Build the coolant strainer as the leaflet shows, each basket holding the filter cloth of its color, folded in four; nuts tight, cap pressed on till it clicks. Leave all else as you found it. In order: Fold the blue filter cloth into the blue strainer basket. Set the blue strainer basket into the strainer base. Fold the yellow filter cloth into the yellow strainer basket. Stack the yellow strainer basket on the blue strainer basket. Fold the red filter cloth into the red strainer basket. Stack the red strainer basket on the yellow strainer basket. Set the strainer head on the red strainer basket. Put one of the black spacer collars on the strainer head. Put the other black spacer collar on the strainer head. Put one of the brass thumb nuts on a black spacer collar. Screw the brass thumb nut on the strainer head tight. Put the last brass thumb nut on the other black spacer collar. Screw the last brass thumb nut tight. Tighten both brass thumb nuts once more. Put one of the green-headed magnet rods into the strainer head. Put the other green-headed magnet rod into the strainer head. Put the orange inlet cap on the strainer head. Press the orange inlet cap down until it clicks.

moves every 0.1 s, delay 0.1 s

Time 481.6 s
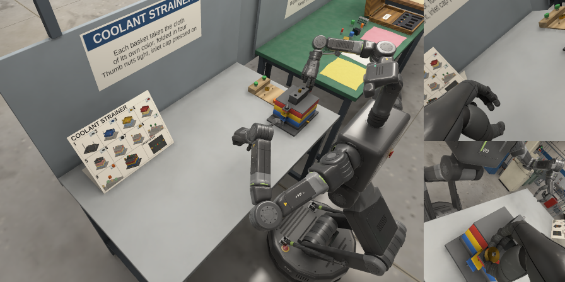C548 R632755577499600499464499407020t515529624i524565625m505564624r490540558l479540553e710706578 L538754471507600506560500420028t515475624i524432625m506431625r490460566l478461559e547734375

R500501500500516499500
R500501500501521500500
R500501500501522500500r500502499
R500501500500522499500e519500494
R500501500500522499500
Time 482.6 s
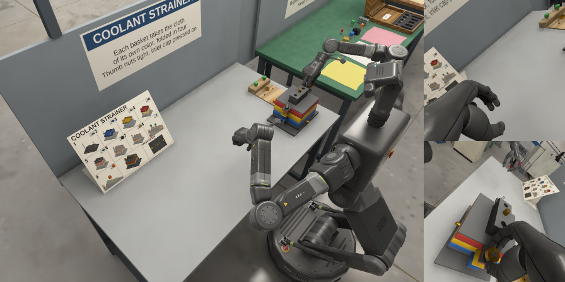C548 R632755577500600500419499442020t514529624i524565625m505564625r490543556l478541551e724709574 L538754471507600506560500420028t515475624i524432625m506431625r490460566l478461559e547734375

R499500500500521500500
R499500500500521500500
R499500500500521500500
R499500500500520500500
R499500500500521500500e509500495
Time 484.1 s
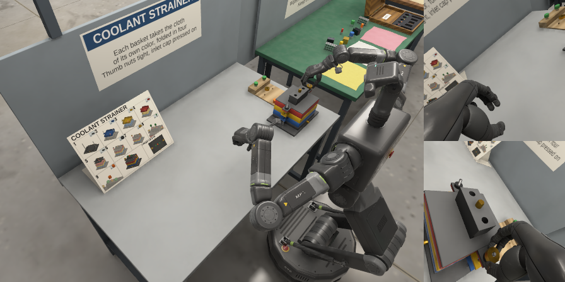C548 R632755577499600500401499515020t514529624i524564625m505564624r490543556l478541551e734712569 L538754471507600506560500420028t515475624i524432625m506431625r490460566l478461559e547734375

R499501500500521500500
R499500500500521499500
R499500500500520499500
R499500500500521500500e493488502
R499500500500521500500
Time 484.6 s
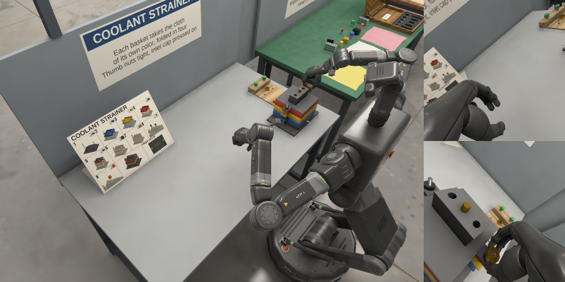C548 R632755577500600500412500548020t514529624i524564625m505564624r490543556l478541551e733711570 L538754471507600506560500420028t515475624i524432625m506431625r490460566l478461559e547734375

R499500500500521500500
R499501500500521499500
R499501500500520499500
R499500500500520499500
R500500500500521500500t509527490i497487496
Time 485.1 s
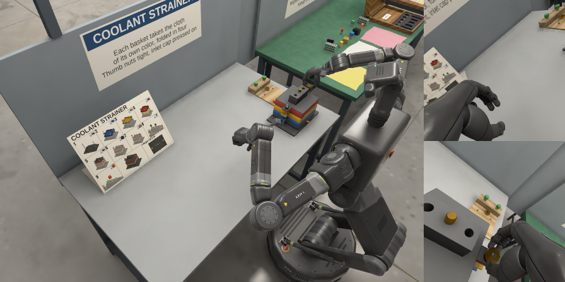C548 R632756577499600500434499575020t513529624i524564625m505564624r490543556l478541551e727705571 L538754471507600506560500420028t515475624i524432625m506431625r490460566l478461559e547734375

R500501500500521500500
R499501500500521500500
R499501500499521499500
R499500500499520499500e478484503
R499500500500513499500
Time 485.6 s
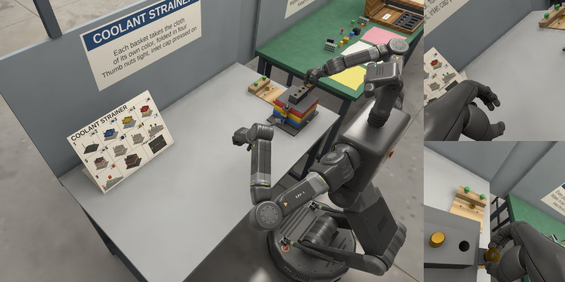C548 R632756577499600500464499593020t514529624i524565625m505564625r490543556l478541551e718699574 L538754471507600506560500420028t515475624i524432625m506431625r490460566l478461559e547734375

hold
hold
hold
R499501500499508500500
R499501500499516500500
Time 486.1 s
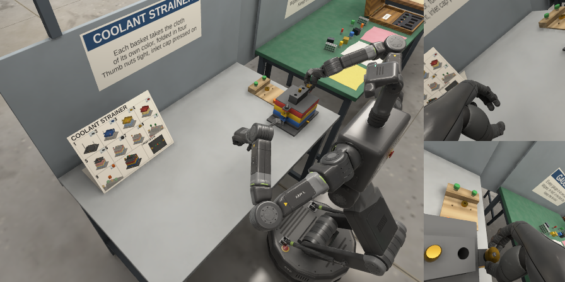C548 R632755577499600501474499597020t515529624i524565625m505564624r490543556l478541551e715696574 L538754471507600506560500420028t515475624i524432625m506431625r490460566l478461559e547734375

R499501500500520499500
R499501500500520499500
R499501500500521499500e477489501
R499501500499521500500
R499500500499521500500
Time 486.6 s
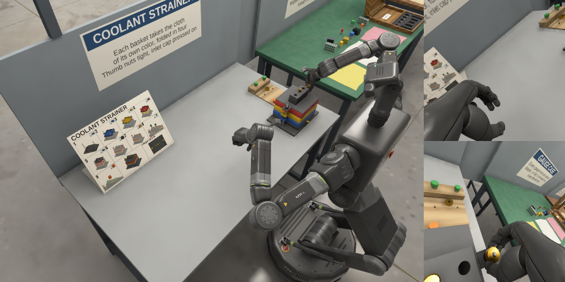C548 R632756577499600501501499600020t514529624i524565625m505564625r490543556l478541551e705693575 L538754471507600506560500420028t515475624i524432625m506431625r490460566l478461559e547734375

R499501500499521500500
R499501500499521499500
R499501500499521499500e480494499
R499501500500521499500
R500500500500521500500
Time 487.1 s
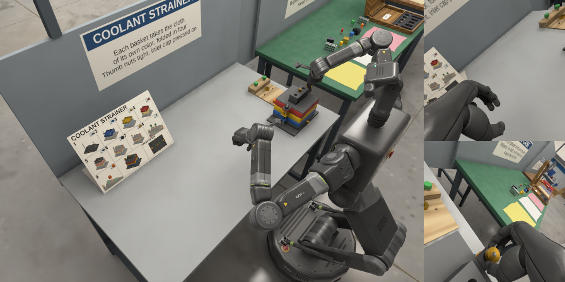C548 R632756577499600500538500592020t514529624i524565625m505564625r490543556l478541551e696690575 L538754471507600506560500420028t515475624i524432625m506431625r490460566l478461559e547734375

R500501500499520500500
R500501501499520500500
R500501501499521499500
R499501500499522500500e485497498
R499501500499521500500e486492495
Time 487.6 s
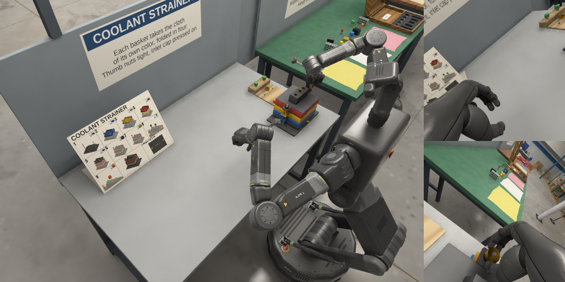C548 R632756577500600501567500574020t514529624i524565625m505564625r490543556l478541551e689689574 L538754471507600506560500420028t515475624i524432625m506431625r490460566l478461559e547734375

R500501501499519500500e486489493
R500501501499513500500
Rt509527490i497486495
hold
hold
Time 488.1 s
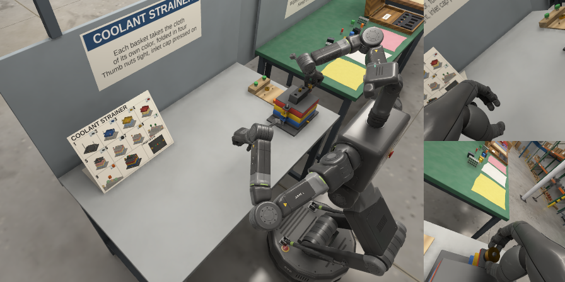C548 R632756577500600500584500554020t514529624i524565625m505564625r490543556l478541551e684686572 L538754471507600506560500420028t515475624i524432625m506431625r490460566l478461559e547734375

R500501500500493500500
R500501500500486500500
R500500500499481500500
R499500501499480500500
R499501501499480500500
